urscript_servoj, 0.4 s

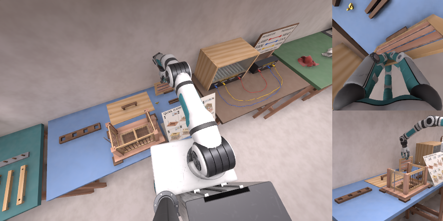R joints -6 76 47 -21 59 5, 777 1 160, 3 -30 -95, 98 22 -4, 17, tips 0 -8 147, 10 -2 148, 11 17 147, -10 17 146, -8 -2 151. Torso joints 893. Base. Camera 8 174 1004, 49 -10 -87, -19 -98 0
servoj([-0.1087, 1.3300, 0.8187, -0.3662, 1.0244, 0.0826])
rq_move(228)
set_thumb([0.000, -0.008, 0.147])
set_index([0.010, -0.002, 0.148])
set_middle([0.011, 0.017, 0.147])
set_ring([-0.010, 0.017, 0.146])
set_little([-0.008, -0.002, 0.151])
set_torso([0.893])
set_base([0.000, 0.000, 0.0000])

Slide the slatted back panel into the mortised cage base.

servoj([-0.1142, 1.2699, 0.8711, -0.3640, 1.0325, 0.0841])
rq_move(252)
set_thumb([0.000, -0.004, 0.145])
set_index([0.004, -0.001, 0.144])
set_middle([0.008, 0.012, 0.144])
set_ring([-0.008, 0.012, 0.144])
set_little([0.001, 0.001, 0.146])
